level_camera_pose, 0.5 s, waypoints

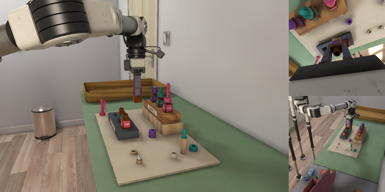R -27 193 767, 1 100 0, 13 0 -99, 29. Base. Camera 355, 0 27 96, 100 0 0
R493548442501600500513500401029 B500500500

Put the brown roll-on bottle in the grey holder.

R474559461500600500530500405024
